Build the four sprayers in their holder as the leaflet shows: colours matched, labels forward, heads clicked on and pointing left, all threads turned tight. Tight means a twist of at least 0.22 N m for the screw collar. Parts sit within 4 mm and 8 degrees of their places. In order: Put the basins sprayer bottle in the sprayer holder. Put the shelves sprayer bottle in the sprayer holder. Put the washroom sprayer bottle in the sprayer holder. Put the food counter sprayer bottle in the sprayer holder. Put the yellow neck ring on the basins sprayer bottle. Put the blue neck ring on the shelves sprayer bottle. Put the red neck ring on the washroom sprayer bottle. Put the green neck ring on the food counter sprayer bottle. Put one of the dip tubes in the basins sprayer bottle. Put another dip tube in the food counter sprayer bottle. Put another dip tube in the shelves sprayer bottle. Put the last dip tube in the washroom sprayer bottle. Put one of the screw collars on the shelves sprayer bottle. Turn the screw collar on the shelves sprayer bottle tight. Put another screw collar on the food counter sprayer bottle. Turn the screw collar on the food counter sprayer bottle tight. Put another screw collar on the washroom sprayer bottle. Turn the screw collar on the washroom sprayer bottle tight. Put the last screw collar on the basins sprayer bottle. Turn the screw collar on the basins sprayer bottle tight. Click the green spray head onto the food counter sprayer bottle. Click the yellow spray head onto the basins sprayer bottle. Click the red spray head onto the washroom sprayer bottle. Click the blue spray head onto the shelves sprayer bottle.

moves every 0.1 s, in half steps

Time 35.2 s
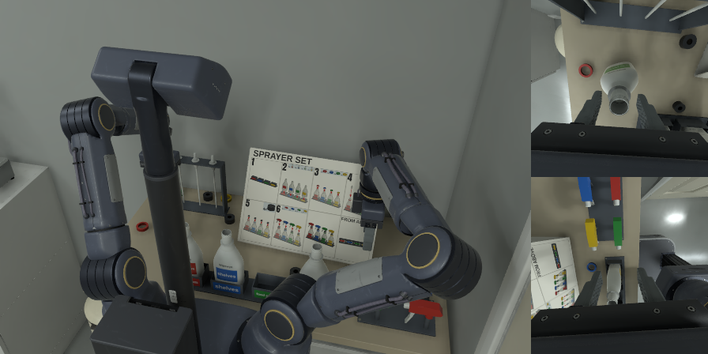C535 R559692459500600500480500402052e567633380 L422717547500600501597500475052e403623479

L498498498500500500460
L498498498500500500460
L500498500500500500465
hold
L498496498
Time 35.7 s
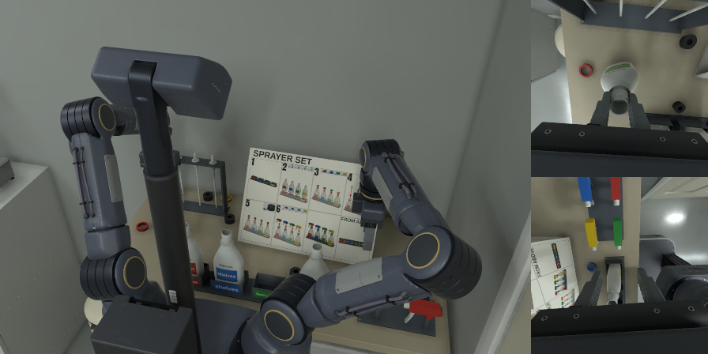C535 R559692459500600500480500402052e567633380 L422717547500600500597500475025e403623479

L499484496
L503468496500502500500
L514462490500514500500
L527464482500528500500
L540472474500542500500
